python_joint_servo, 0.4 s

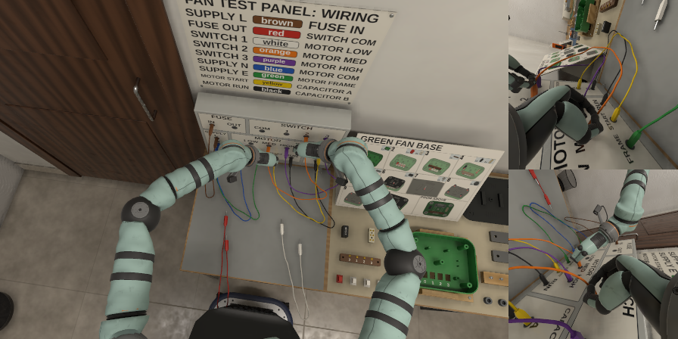R joints 77 42 -46 71 108 -72 -43, 654 -101 231, 50 0 -87, 0 100 0, 0, tips 15 33 91, 16 43 92, 5 36 59. L joints 90 34 -86 63 118 -36 -53, 653 8 128, 49 0 -87, 0 100 0, 0, tips 16 -35 90, 17 -41 90, 6 -37 58. Torso joints 241. Base. Camera 223 -11 1146, 35 5 -93, 14 -99 0
right.servo_j([1.348, 0.733, -0.797, 1.240, 1.880, -1.253, -0.758])
right.gripper.move(0.000)
right.move_thumb(0.015, 0.033, 0.091)
right.move_index(0.016, 0.043, 0.092)
right.move_middle(0.005, 0.036, 0.059)
left.servo_j([1.576, 0.585, -1.506, 1.093, 2.068, -0.637, -0.930])
left.gripper.move(0.000)
left.move_thumb(0.016, -0.035, 0.090)
left.move_index(0.017, -0.041, 0.090)
left.move_middle(0.006, -0.037, 0.058)
torso.move(0.241)
base.move(0.000, 0.000, 0.000)

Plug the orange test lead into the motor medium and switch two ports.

right.servo_j([1.368, 0.683, -0.791, 1.123, 1.893, -1.259, -0.828])
right.move_thumb(0.018, 0.054, 0.076)
right.move_index(0.021, 0.024, 0.076)
right.move_middle(0.005, 0.036, 0.055)
left.servo_j([1.545, 0.523, -1.447, 0.956, 2.126, -0.699, -1.026])
left.move_thumb(0.019, -0.053, 0.077)
left.move_index(0.021, -0.024, 0.077)
left.move_middle(0.006, -0.037, 0.054)
